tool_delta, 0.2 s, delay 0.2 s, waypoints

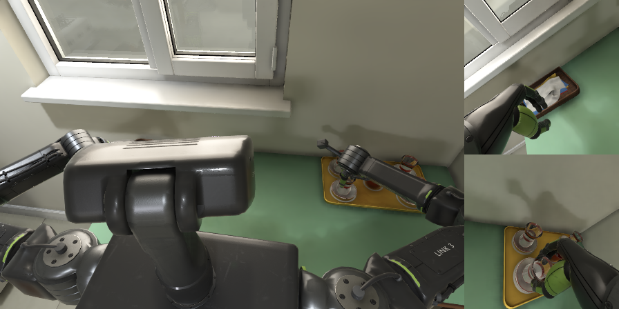R 344 747 599, -5 100 4, 71 0 71, 37, tips 15 19 124, 24 71 125, 7 71 125, -10 43 56, -22 42 51. L -318 639 581, 12 99 -1, -23 2 -97, 21, tips 15 -29 124, 23 -65 126, 7 -65 125, -10 -40 66, -21 -39 60. Base. Camera 819, -3 71 70, 100 5 0

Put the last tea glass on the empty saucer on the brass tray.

R499499501500500499527t500488500i500516500m500517500r500499504l500499504 L500500500500501500499t500501500i500499500m500500500r500499499l500500500 B500501500
